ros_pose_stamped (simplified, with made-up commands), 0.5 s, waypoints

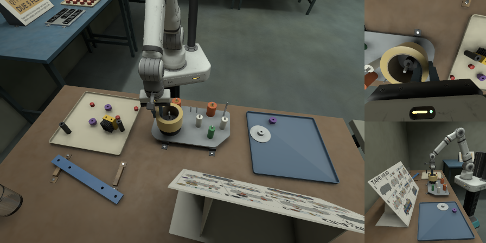R 489 -158 137, 0 0 -100, -20 -98 0, 16. Base. Camera 980 -186 721, -59 16 -79, 24 97 2
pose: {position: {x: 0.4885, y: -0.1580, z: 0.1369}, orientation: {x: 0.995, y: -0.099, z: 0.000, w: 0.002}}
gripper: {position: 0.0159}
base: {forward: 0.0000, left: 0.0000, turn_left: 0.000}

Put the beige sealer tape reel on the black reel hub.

pose: {position: {x: 0.4890, y: -0.1580, z: 0.1315}, orientation: {x: 0.995, y: -0.099, z: 0.000, w: 0.001}}
gripper: {position: 0.0000}
base: {forward: -0.0002, left: 0.0000, turn_left: 0.000}
